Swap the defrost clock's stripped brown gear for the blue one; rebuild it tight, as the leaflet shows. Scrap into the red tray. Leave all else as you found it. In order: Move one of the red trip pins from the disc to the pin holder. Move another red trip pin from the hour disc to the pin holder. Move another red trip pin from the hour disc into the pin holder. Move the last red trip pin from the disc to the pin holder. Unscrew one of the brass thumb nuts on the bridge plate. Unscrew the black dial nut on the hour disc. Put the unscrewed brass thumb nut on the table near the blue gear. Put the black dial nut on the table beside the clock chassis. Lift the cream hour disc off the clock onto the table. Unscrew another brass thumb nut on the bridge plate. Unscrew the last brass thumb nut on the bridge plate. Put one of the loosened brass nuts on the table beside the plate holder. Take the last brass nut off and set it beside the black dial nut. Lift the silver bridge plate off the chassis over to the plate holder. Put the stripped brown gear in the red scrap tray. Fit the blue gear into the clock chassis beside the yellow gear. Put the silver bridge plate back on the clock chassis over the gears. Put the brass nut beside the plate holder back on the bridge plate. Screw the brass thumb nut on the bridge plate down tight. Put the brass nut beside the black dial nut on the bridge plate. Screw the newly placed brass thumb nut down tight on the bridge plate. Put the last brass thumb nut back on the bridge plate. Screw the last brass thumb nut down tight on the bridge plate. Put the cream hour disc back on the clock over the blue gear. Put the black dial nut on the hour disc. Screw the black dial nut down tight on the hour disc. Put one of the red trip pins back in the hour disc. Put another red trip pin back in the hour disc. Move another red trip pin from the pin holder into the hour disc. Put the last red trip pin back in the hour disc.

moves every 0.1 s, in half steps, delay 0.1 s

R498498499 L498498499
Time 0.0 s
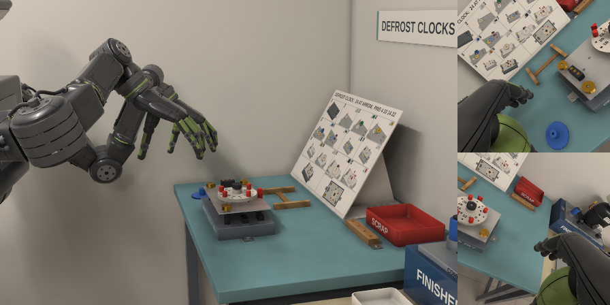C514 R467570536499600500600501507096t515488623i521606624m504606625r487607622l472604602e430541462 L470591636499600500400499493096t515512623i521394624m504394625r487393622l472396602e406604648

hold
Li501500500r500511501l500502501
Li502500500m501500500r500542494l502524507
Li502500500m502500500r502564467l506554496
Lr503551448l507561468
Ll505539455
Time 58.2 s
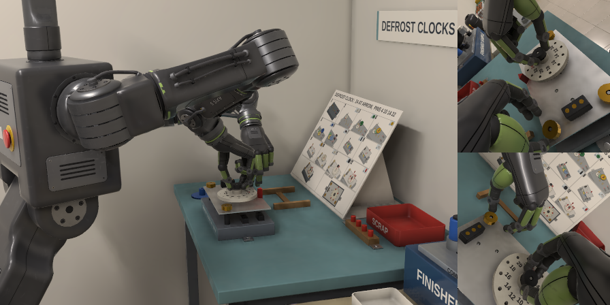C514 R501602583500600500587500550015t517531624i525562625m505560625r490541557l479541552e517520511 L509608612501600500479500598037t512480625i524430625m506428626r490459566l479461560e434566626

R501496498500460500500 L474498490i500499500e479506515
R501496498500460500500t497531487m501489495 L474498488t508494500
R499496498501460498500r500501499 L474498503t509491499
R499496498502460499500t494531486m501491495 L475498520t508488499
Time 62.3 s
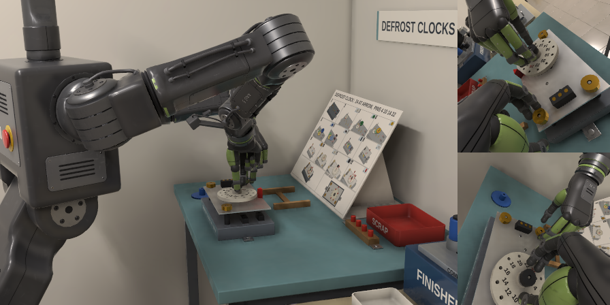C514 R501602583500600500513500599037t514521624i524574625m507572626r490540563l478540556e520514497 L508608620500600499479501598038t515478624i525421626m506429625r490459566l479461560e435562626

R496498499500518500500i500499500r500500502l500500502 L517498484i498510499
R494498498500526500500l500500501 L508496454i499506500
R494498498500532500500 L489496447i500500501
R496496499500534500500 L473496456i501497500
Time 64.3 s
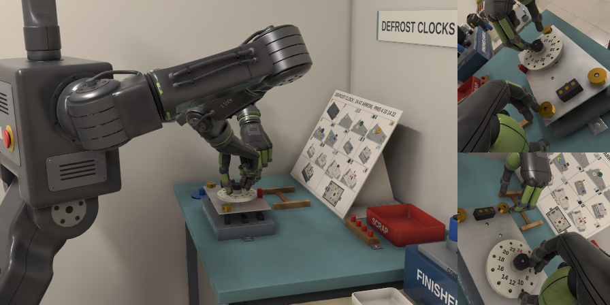C514 R500602578501600500574499568038t514521624i522576626m507572626r490540566l479539559e519519505 L511608622500600500479500598034t516478624i523429625m506430625r490459566l479461560e440560622

R454498528i502493499 L486496448i500499500e478524512
R458498523i501493499m500497499 L470496455e466526521
R487500529i500498500m500491498 L466498473i501497500
R523498534i499500500m500490497 L472498489
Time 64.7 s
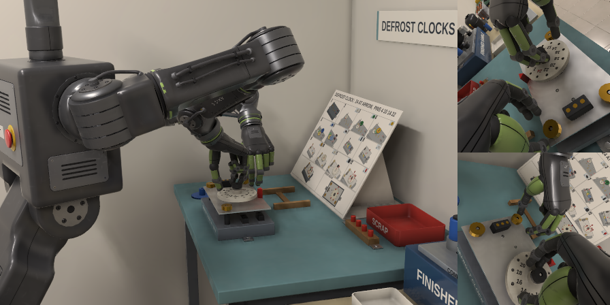C514 R494601584500600500573500568038t514521624i524571625m507579627r490540566l479539559e517519511 L510608613500600500479500598035t515479624i523430625m506428625r490459566l479461560e435564625

R546498520i499502500m500497499 L476498491t506496500
R550496500i500501500m500501500 L478498489t507493500
R534496483m500502501 L478498504t507491500
R520496477 L479498523t505490499
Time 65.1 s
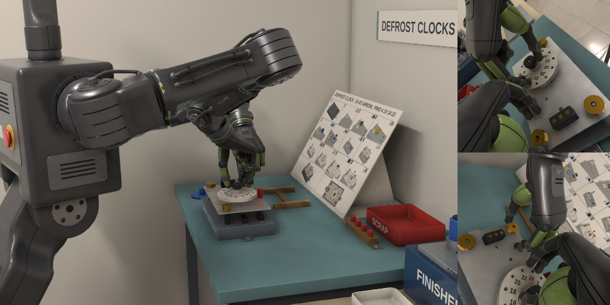C514 R502602589499600500573501569037t518519625i524572625m506571625r490540566l479539559e518520509 L504608612501600500479500598041t514484625i524428625m506428625r490459566l479461560e428568629

R519498479t495503499 L489498536
R525498480t494505499 L503498539t499500500
R521498467t493508499 L518498524t498502500
R506498452t494510499 L524498516t498503500
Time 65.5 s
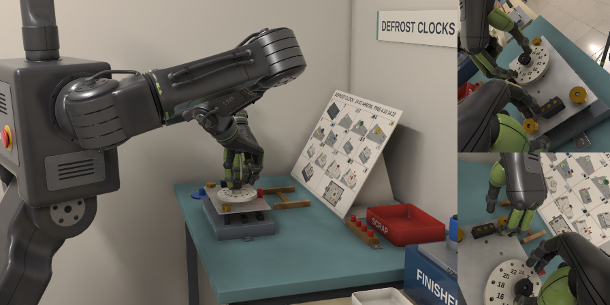C514 R504601585500600500573500569041t518515625i524572625m506572625r490540566l479539559e519520506 L502607618500600499479501598035t517475624i524428625m506424626r490459566l479461560e428566629

R480500450t499504500 L526500510m500508499
R463498464t502499500 L526498510m500508499
R463498497e492492519 L526498516i498507500m500503500
R472498525 L524498516i498509499m500499500
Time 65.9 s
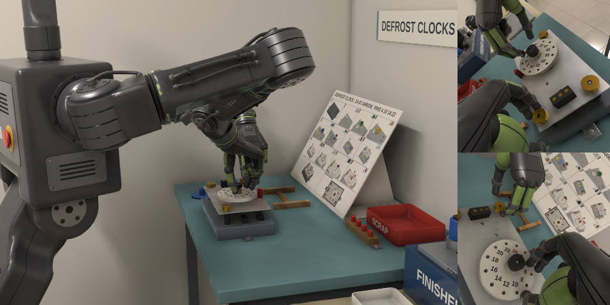C514 R502601575500600500573500569033t513524624i524572625m506572625r490540566l479539559e521520499 L508608620500600499479501598038t516478624i525422626m506429625r490459566l479461560e435562626

R471498535 L517498486i498510499
R457498537 L508496454i499504499
R451498529 L486496448i500499500
R460498523i500494499 L470496455
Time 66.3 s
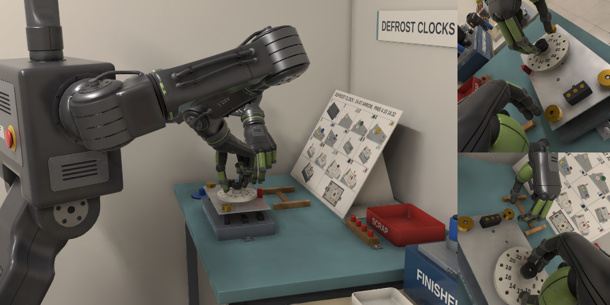C514 R498601581500600500573500568038t515522624i524576626m506575626r490540566l479539559e518519507 L513608618500600500479500598034t516478624i523431625m506428625r490459566l479461560e439561622

R489500530i500498500m501491498 L466498475i501498500e469518520
R524498532i500500501m500490498 L471498491
R546498520i500501500m500497499 L476498491i500499500
R550498500m500501500 L478498489t507494500
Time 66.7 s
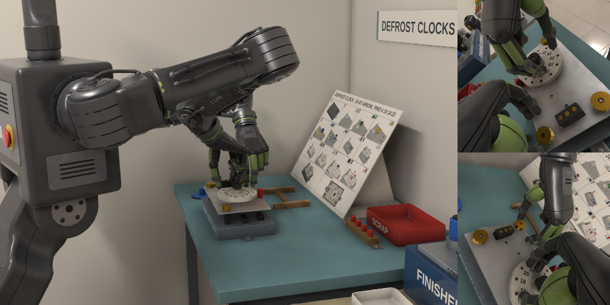C514 R496601588500600500573500569034t515522624i524571625m507571625r490540566l479539559e516520513 L507607613501600500479500598040t510483624i524429625m506428625r490459566l479461560e432566627

R534496485 L478498504t507491500
R520496477 L479496523t506490500
R519498479t494503500 L489498536t502495500
R525498478t493504500 L504498537t499501500
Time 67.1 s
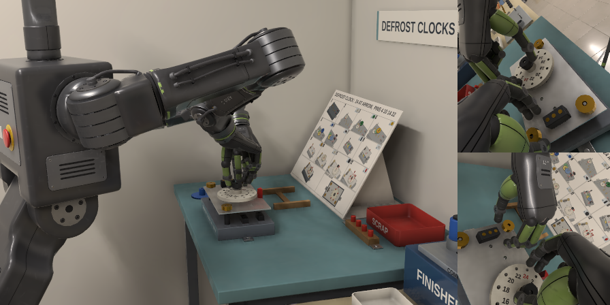C514 R503601587499600500573500569038t521518625i524572625m507572625r490540566l479539559e518520508 L502607614501600500479500598034t517477624i523428625m506428625r490459566l479461560e427567630

R521498467t492507499 L518498524t497502500
R506498460t494510499 L526498516t498502500
R477500487t499504499 L526500510m499508499
R461498518t502500500 L526498512i499504500m499507499
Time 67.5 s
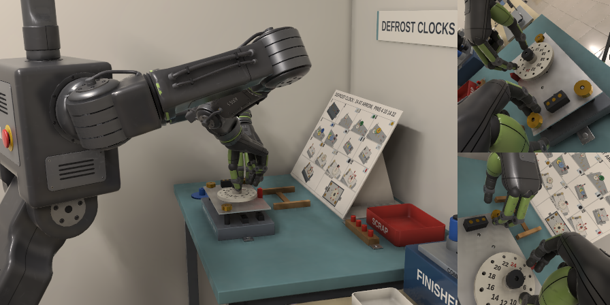C514 R506601580500600500573500568034t513523624i524572625m507572625r490540566l479539559e520520502 L505607619500600499480501598039t516477624i524425625m507423626r490459566l479461560e432564628

R468498522 L526498518i499507500m500503499
Rt502498500 L523498515i499509500m500499500
L517498484i499510499
L511496455i499507499
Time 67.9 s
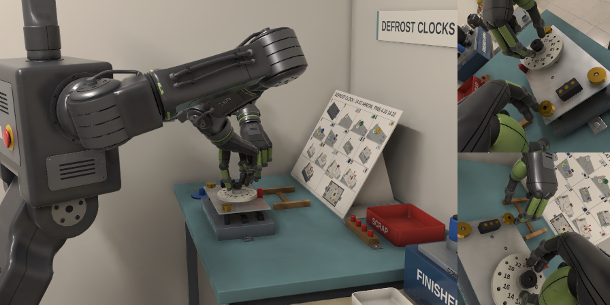C514 R501601583500600500573500569034t515522624i524572625m507572625r490540566l479539559e519520507 L511608622500600499479501598034t515478624i524428626m506429625r490459566l479461560e440559622

L503496463i500500499
Li500497500
L498498499
hold
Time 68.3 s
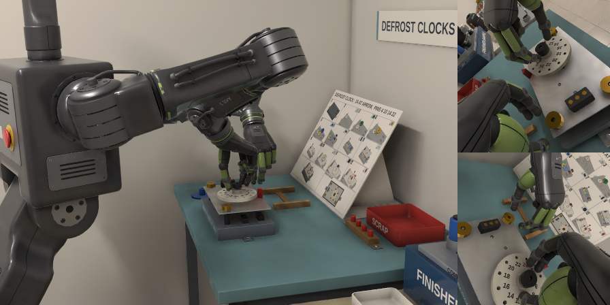C514 R501601583500600500573500569035t515522624i524572625m507572625r490540566l479539559e519520506 L512607617500600500479500598034t515478624i523430625m506428625r490459566l479461560e439561622

L499498498
R504498495 L496498493
R522498482 L484498476
R533498466 L471496466
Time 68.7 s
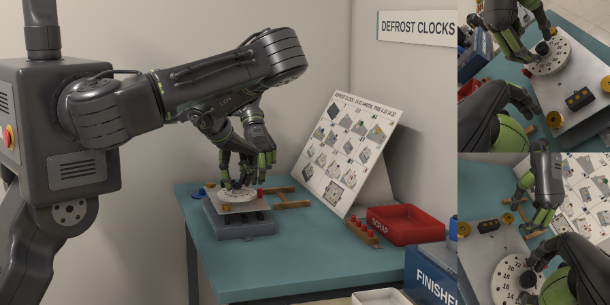C514 R502601582500600500573500569035t515522624i524572625m507572625r490540566l479539559e520520504 L512607616500600500479500598035t515478624i523429625m506428625r490459566l479461560e438563623

R504498459 L470498476
R472498467 L472498489
R466498494 L471498491
R470496522 L471498491t508495500e481506513
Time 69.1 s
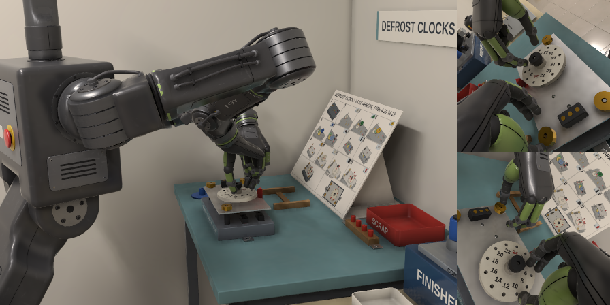C514 R502601576500600500573500569035t515522624i524572625m507572625r490540566l479539559e521520501 L507607612501600501479500598041t508484624i523429625m506428625r490459566l479461560e431567627

R469498533 L473498506t510491500e483500514
R461498532i501497500e482498547 L475498522t509488499
R458498527i501492500 L482498518t505491499
R461498524i500493500 Lt499499500
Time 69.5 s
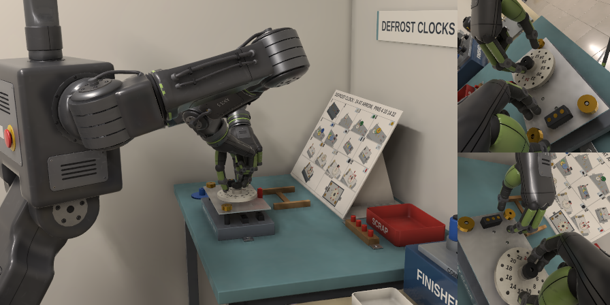C514 R498601581501600500573500568039t515522624i524577626m506576626r490540566l479539559e519519507 L502607614500600500479500598035t517478624i523429625m506428625r490459566l479461560e428567630

R491500529i500498500m500491499 Lt497502500
R519500533i500501500m500491499
R521498521m500497500 Lt498502500
R509498505m500501500
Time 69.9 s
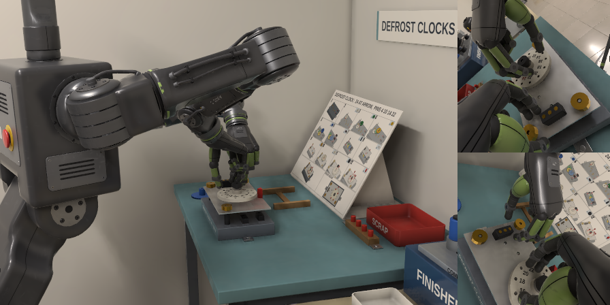C514 R496601589500600500573500569034t515522624i524571626m506570625r490540566l479539559e516520513 L501607615501600500479500598034t516477624i523429625m506428625r490459566l479461560e427567630

hold
L499496498
hold
hold
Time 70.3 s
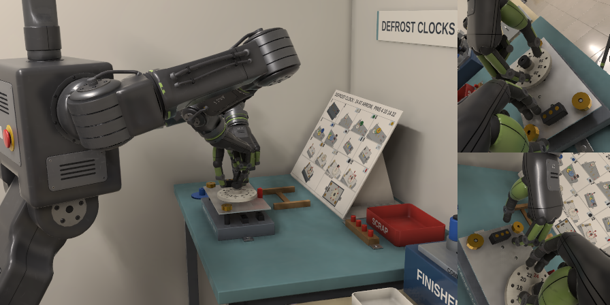C514 R497601589500600500573500569035t515522624i524572626m506572625r490540566l479539559e516520513 L502607615500600500479500598035t515478624i523429625m506428625r490459566l479461560e427567630

R513498498
R537498496
R538498491 L500498508
R522498482 L503498526
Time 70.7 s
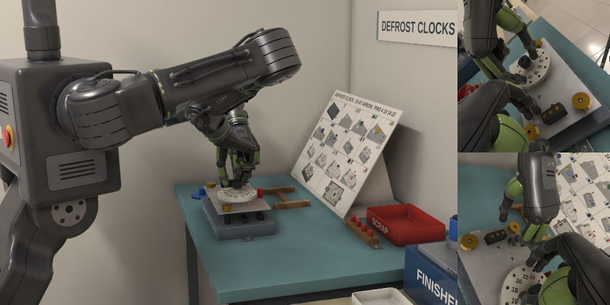C514 R501601589500600500573500569035t515522624i524572626m506572625r490540566l479539559e517520511 L502607615500600500479500598035t515478624i523429625m506428625r490459566l479461560e427567630

R519498479t496503500 L510496528
R525498480t493504500 L520496518
R523498473t492507500 L526498512m499507498
R517498459t491510499 L530500511i500501500m499510498
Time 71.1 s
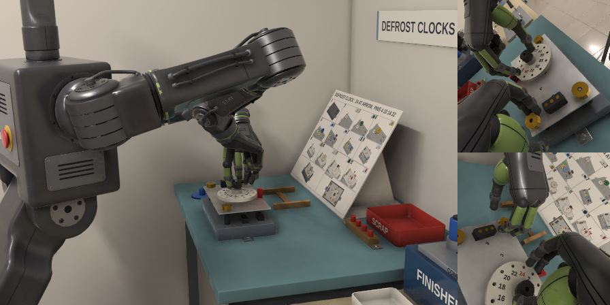C514 R505601585500600500573500569042t518515625i524572626m506572625r490540566l479539559e520520504 L504607619500600499480501598039t515478624i524426625m507422627r490459566l479461560e432564627

R494500452t496508499 L529500515i499505500m500509498
R468500455t501501500 L526498518i498509500m500502500
R460498480t503498500 L518496501i498510499m500498500
R467496511 L512496468i499508499m500497501
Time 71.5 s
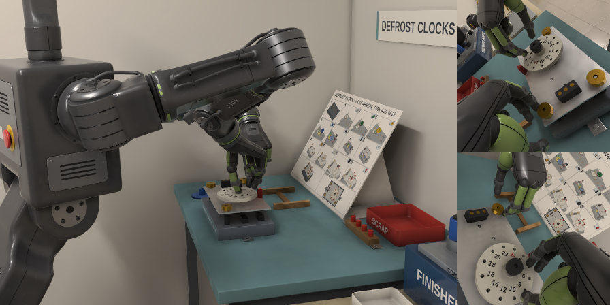C514 R504601576500600500573500569033t512524624i524572626m506572625r490540566l479539559e521520499 L510607622500600499479501598035t515478624i524425626m506431625r490459566l479461560e439560624

R470496529 L499498448i500501499
R464498535 L480498448i501498500
R457498531i501494499 L468498467i501497500
R455498524i500492499 L466496488
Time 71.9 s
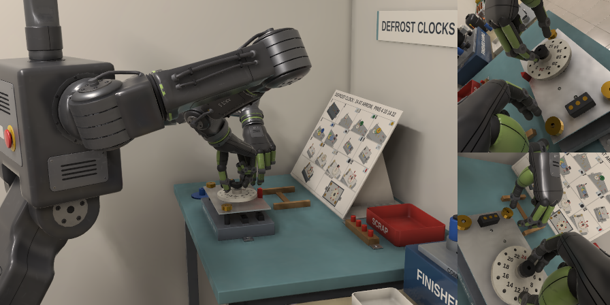C514 R499601580500600500573500568038t514522624i524578626m506573625r490540566l479539559e519520506 L511607613500600500479500598034t515478624i523431625m506428625r490459566l479461560e436564624

R473498527i500495499m501493499 L469496493
R507498533i500499500m500490498 L470498489t507498501
R536496526i500501500 L474498496t509494501
R550498509m500499500e507500485 L477498514t509491500e485496514
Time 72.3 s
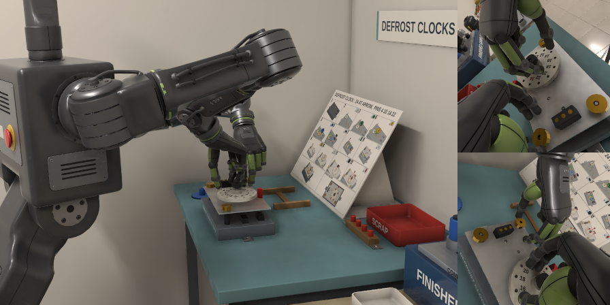C514 R496601588500600500573500569034t515522624i524570625m506571625r490540566l479539559e517521512 L504607612501600500479500598042t512485625i524429625m506428625r490459566l479461560e429568628

R544500492m500501500 L486498531t505492499
R526498483 L496498541t500499500
R521498479m500501500 L509498532t497501500
R525498480t493504499 L521498519t497502500
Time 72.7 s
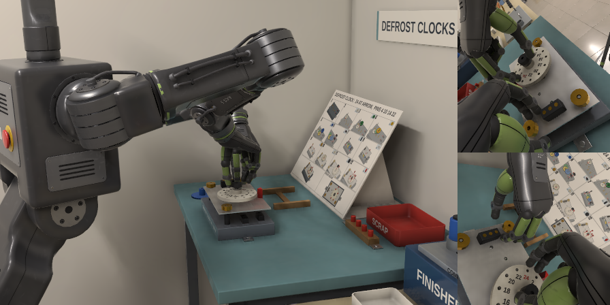C514 R502601587499600500573500569038t520519625i524571625m506571625r490540566l479539559e518520508 L501607618501600500479500598034t518476624i524428625m506426626r490459566l479461560e428566630

R523498473t493507499 L528500512m499507498
R515500458t493510499 L529500509m500509498
R492500452 L528500512m500507498
R468498455t501501500 L523498520i498508500m500502500
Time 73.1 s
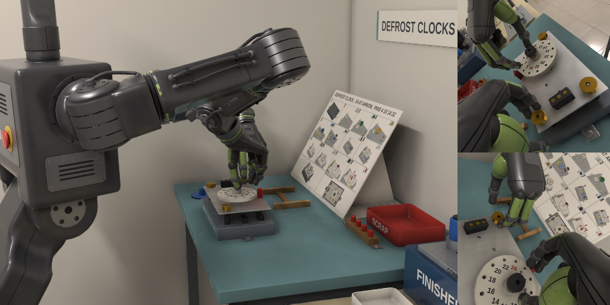C514 R506601581500600500573500569035t513522624i524571625m506572625r490540566l479539559e520520502 L507607620500600499479501598038t515478624i525422626m506428625r490459566l479461560e434563626

R460496480t502498500 L516498501i499508499m500499500
R467496511 L510498466i499506500m500498501
R472498529 L499498448i500501500
R464498535 L480498450i500498500
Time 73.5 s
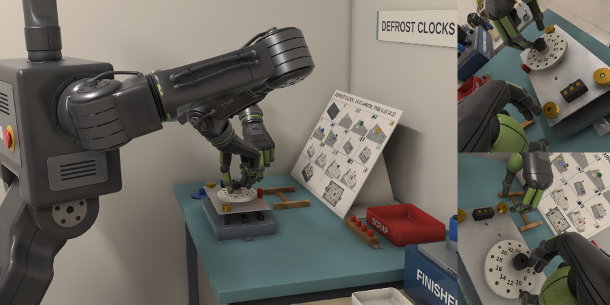C514 R501601577501600500573500568035t514522624i523573625m506572625r490540566l479539559e521520501 L512607619500600500479500598033t515478624i523431625m506429625r490459566l479461560e440560623

R457500531 L468498467
R455498526i500492499 L466496488
R473498527m501494499 L471496493
R507500531i500499500m501490498 L475498486t504495500
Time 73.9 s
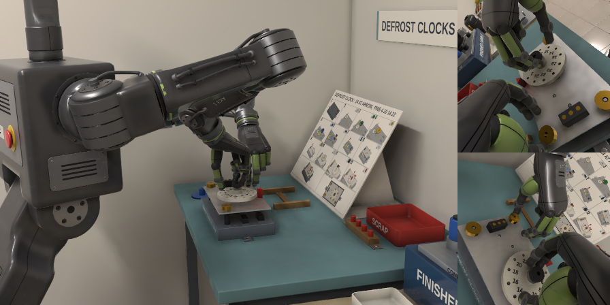C514 R495601584500600500573500568039t514522624i524572625m506580627r490540566l479539559e518520510 L508607613501600501479500598039t511482625i523429625m506428626r490459566l479461560e433566626

R538498526i500501500m500496499 L477498493t504493500
R552498509m500499500 L481498515t502494499m500502500
R546498493m500501500 L491500524t500495499i500501500m500502499
R526498483e509494478 L504500516t500492498i500504499m500505498r500500498l500500499
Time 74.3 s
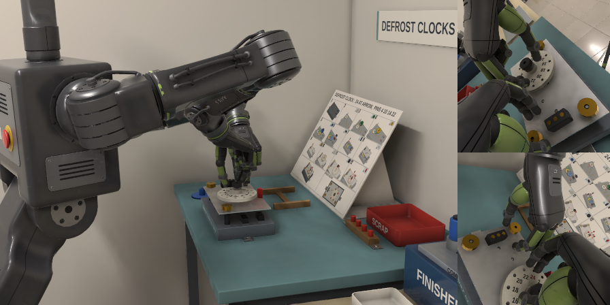C514 R501601588500600500573500569036t516520624i524571625m507571625r490540566l479539559e518521509 L502607614500600500479500598034t516478624i523429625m506429625r490459566l479461560e428568629

R519498479t496503500m500501500 L513500506t499501500i500499500m500501500r499500500l501500500
R523500480t493505500 L518500501t499496500i500502500m500503500r500500499l500500499
R523500471t492508499 L515500498t499499501i500502501m500503501r500500501l500500501
R515498457t492511499 L509498498502498501500m500504500
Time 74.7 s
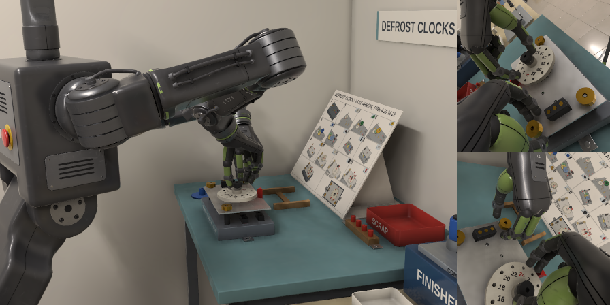C514 R504601586499600500573501569042t520514625i524571625m507572625r490540566l479539559e519520506 L504608616500600500479500598029t516475624i523430625m506432625r490460566l479461559e431566628

R492498450t496510498 L502498499500496500500t500497500i500504500m500504500
R466498452t501501500 Lt500496500i500505500m500505500
R461496478t503498500 L494496498500498500500t500496500i500505500
R469496512t503497501 L494498498500496500500t500501500i500505500m500504500
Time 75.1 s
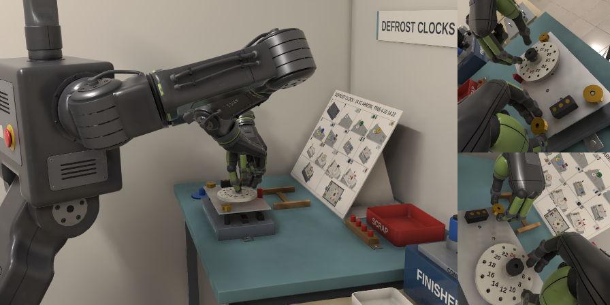C514 R504601576500600500573500569031t512525624i524572625m507572625r490540566l479539559e521520499 L506608616500600500477500597021t515472624i523435625m506437625r490460566l479461560e431566627

R474498530 Lt500497499i500501499m500501499
R466498536 L498498499500498500500t502490497i500503498m500503498r500500498l500500498
R457500533 L496498501501496498500t502482495i499505498m500505497r500500497l501500497
R455500524i501492500 L494496500501496498500t502481495i499507498m500507498
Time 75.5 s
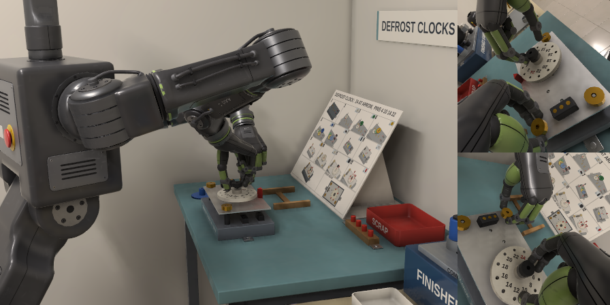C514 R499601580500600500573500568038t515522625i523578626m506572625r490540566l479539559e519520506 L506608616500600500475500597019t515472624i524437625m506439625r490460566l479461560e431566628

R474500525i500496500 Lt502483495i499508498r500500497l501499497
R507498531i500499500m500491499 Lt503485495i499509497m500507497r500500497
R523496528i500501500 Lm499508496l500500498
Rm500499500 Lr500500497l500500498
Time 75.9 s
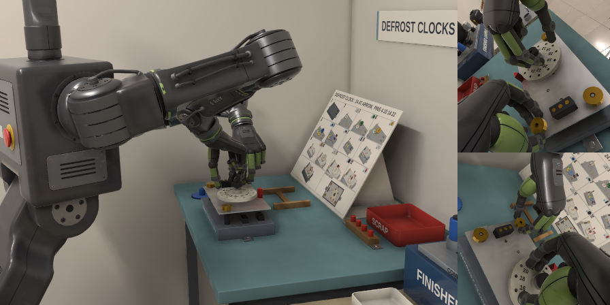C514 R495601587500600500573500569034t515522625i524570625m506572625r490540566l479539559e517521512 L506608616501600500473500596017t513469624i524436625m506438625r490460562l479460556e430567628

Ri500501500m500501500 L497498497
Lr500499497l500499498
hold
R513498498 L497498497500490500500m500506498r500499498l500499498
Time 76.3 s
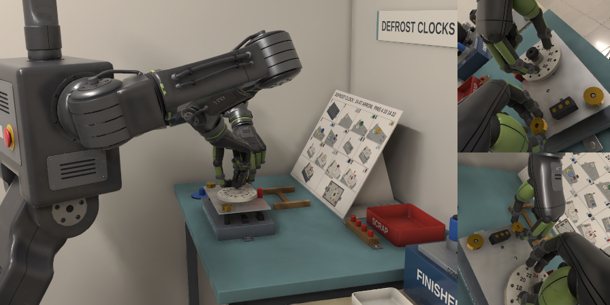C514 R497601589500600500573500569035t515522625i524572625m506572625r490540566l479539559e517521512 L506608616501600500473500596016t514469624i524437625m505440624r490459558l479460553e430567628

R537498496 L497498497500474500500e479506515
R538498491 L497496497499464502500t504484496r499499498
R522498482 L497496497499462502500
R519498479t496502499e506494481 L497494497500468500500
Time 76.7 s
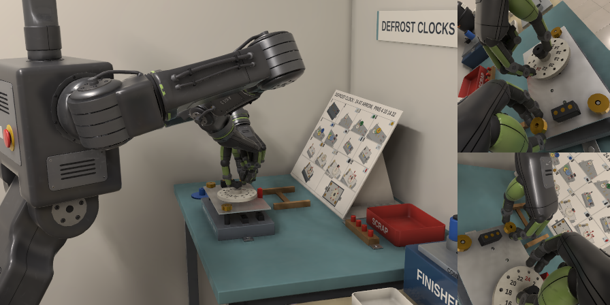C514 R502601588500600500573500569037t519520625i524572625m506572625r490540566l479539559e518521509 L506608616500600500458500591017t514469624i524437625m505439625r490458557l478459552e426568631

R523498480t492504499 L497490497500476500500
R521498471t492507499 L497484497500486500500
R513496458t495511499 L499480496
R490498472 L498478501
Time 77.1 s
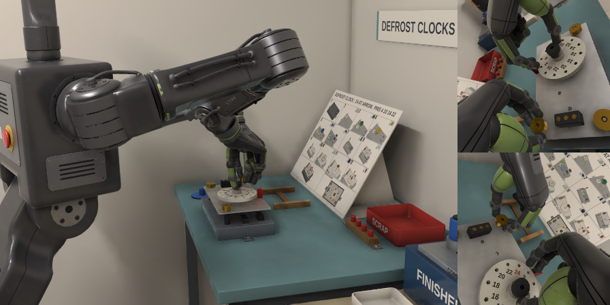C514 R506601583500600500573500569036t513521624i524572625m506572625r490540566l479539559e521520502 L505606616500600500442500582016t515469624i524436625m505440625r490458556l478459551e421569633

R465498506t501501500 L493476508t502490497i498507498m501503498r500499499l500499499
R462498522t502499500 L486482531500504500500
Rt503498500 L480490559500512500500m500503499
R495498503 L476498579500516500500
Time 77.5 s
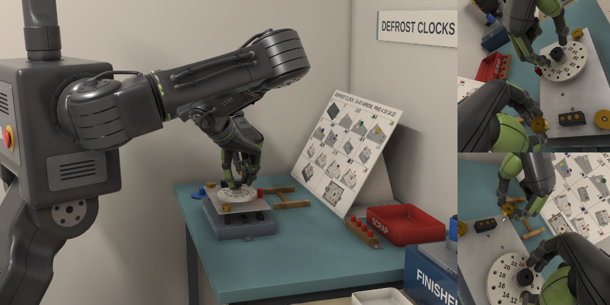C514 R501601583500600500573500569033t513523624i524572625m506572625r490540566l479539559e519520505 L504602619500600500443500582017t516470624i523436625m506440624r490457556l478458551e421568634

Rt501499500 L475502584500518500500
L476516572500514500500
L482532551500510500500t501489496i499508498
L488548528502506501500t501487496i499509498m500504498
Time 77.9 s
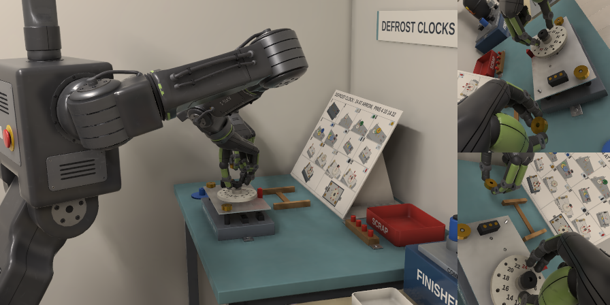C514 R501601583500600500573500569035t515522624i524572625m506572625r490540566l479539559e519520506 L499604637501600499453501588017t516470624i523436625m506440625r490457555l478458551e422564635

L495556511t500490497i499508498m500503499
L498560501
L499558498
L499550498
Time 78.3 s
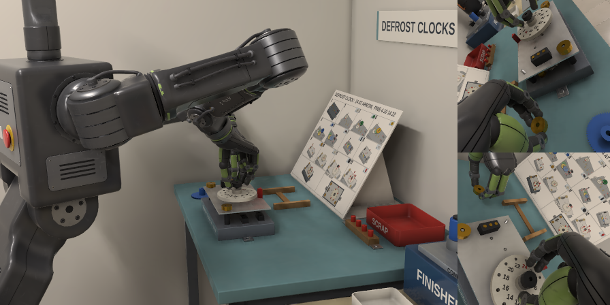C514 R501601583500600500573500569035t515522624i524572625m506572625r490540566l479539559e519520506 L498616641500600500456500590017t516469624i524436625m506440625r490457555l478458551e423567633

L499538498
L499522496
hold
L499502498t501489497
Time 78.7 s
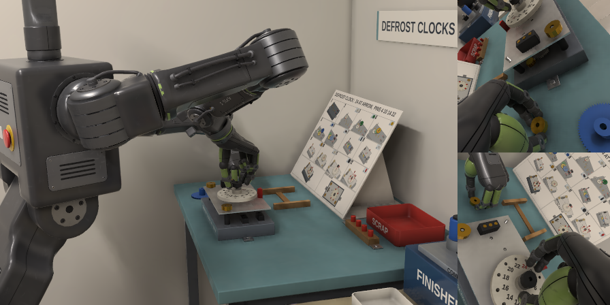C514 R501601583500600500573500569035t515522624i524572625m506572625r490540566l479539559e519520506 L498625641500600500456500590017t516470624i523436625m506440625r490457555l478458551e425569631

Lt501487497i499508498m500505498
Lt501485496i499509498
Lt501484495i499510497
L499498498
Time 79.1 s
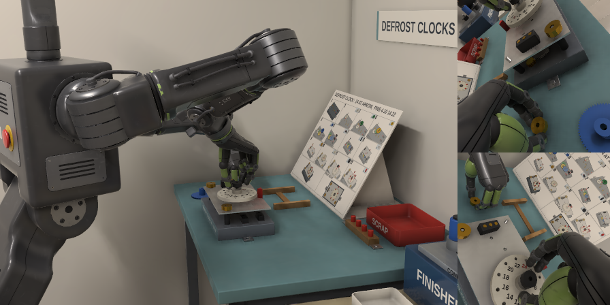C514 R501601583500600500573500569035t515522624i524572625m506572625r490540566l479539559e519520506 L498625641500600500456500590016t516469624i524436625m506440625r490457555l478458551e425569630

hold
hold
hold
R499498498
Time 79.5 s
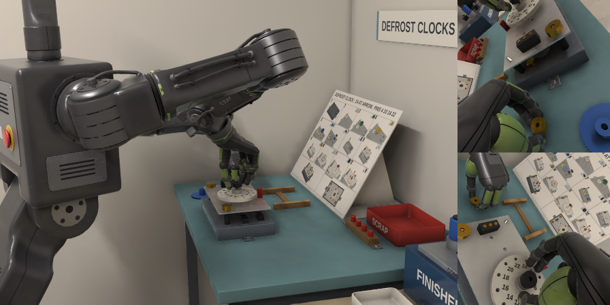C514 R501601583500600500573500569035t515522624i524572625m506572625r490540566l479539559e519520506 L498625641500600500456500590016t515469624i524437625m506440625r490457555l478458551e425569630

L499496498
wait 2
R499500498t500502500i500498500m500498500 L497498497500498500500t502486496i498509497
R501502498t500503500 L497500497t501494499i499504499m500502499
R501502498500498500500t500508499i499496500m500496499r500500498l500500499 L497500497500496500500t500501500i500499500m500499500
Rt500504500i500495500m500495500r499500500l501500500 Lt500503500i500497500m500497500
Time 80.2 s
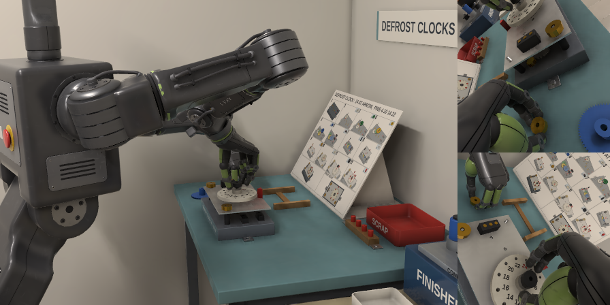C514 R501601583500600500573500569031t515524624i524570625m506570625r490540566l479539559e519521506 L498625641500600500455500589017t515470624i524436625m506440625r490457555l478458551e424570631

R499498498500498500500t500503500i500495500m500495500r500500501 L498500499500498500500t500504500i500496500m500496500
R498498499500496500500t500502501i500495500m500496501r500500501l500500501 L499496498500496500500t501506500i500495500m500492500r500501502l500501501
Rt500503500i500495500m500495500 L499484498t501507500i500495500r500502506l501503503
R501498498500498500500t500501500i500495500m500495500 L499468498t501504500i500498500r500501505l500502504
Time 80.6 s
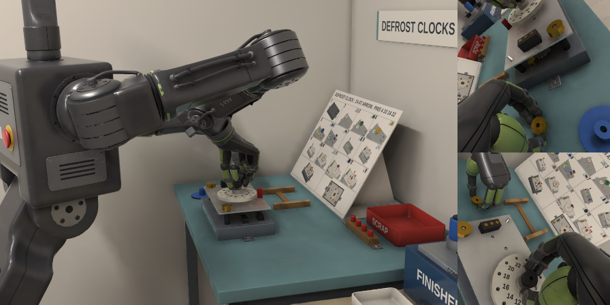C514 R501601583500600500571500570022t515528624i524565625m506565625r490540566l479539559e519521506 L498625641500600500452500588025t514473624i524432625m506435625r490458556l478458551e424570631

R499496498502496501500t500499500i500495500m500494500 L499448498t500500501r500501507l501502506
Rt500502500i500499500m500499500 L499438498
R499498498500496500500t501510498i499497499m500498498r500500499l501500499 L499456496t500499500r500501504l501500504
Rt502517496i499494498m499495497r500500497l501500497 Lr500500502
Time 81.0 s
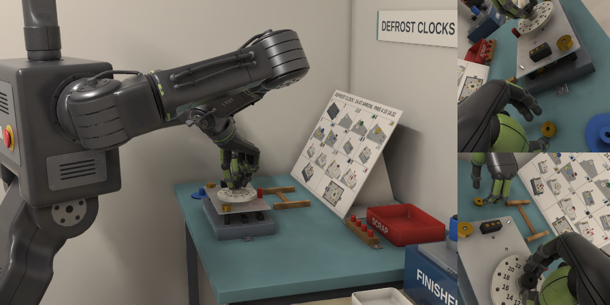C514 R501601584500600500570500572020t515526625i524561626m506561626r490540566l478539560e520521505 L498615641500600500452500588031t515476625i524430625m506430625r490460564l478461557e422567633

Rt502519494i498492497m499492496 Ll500500502
Rt501517495i498491497r500500497l501500497 Lr500500501
Rt501518495i498490497m500491497r500500497l501500497
Rt501517495
